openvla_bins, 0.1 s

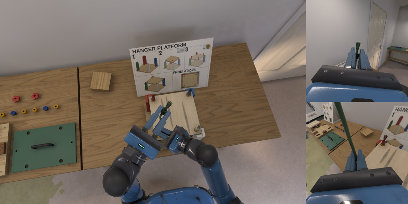R 19 117 821, -75 -31 58, 54 -79 28, 9. L 28 29 556, 56 -82 11, 83 56 -2, 15. Base. Camera 1940, -1 -33 -94

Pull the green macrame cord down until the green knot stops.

128 130 133 128 128 128 0 127 130 133 126 131 127 30 128 128 128
